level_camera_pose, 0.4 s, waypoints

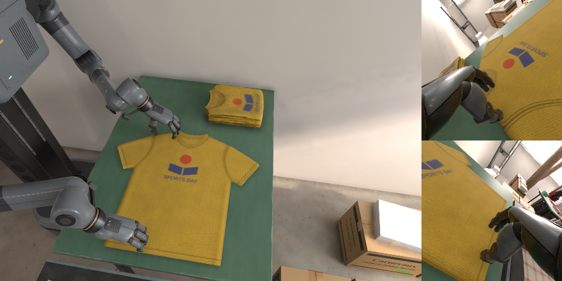R -230 821 289, 1 100 0, 99 -1 -14, 56, tips 17 10 124, 27 83 125, 6 84 125, -16 84 121. L -168 818 694, 0 100 -1, -99 0 12, 56, tips 17 -10 123, 27 -83 125, 6 -84 125, -16 -84 121. Base. Camera 858, 1 78 63, 100 -2 0
R443705322501600500599499486056t500500500i500500500m500500500r500500500 L458704424500600499401500512056t500500500i500500500m500500500r500500500 B500500500

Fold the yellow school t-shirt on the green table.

R443710322501600500599499486057 L458710424500600499401500512057
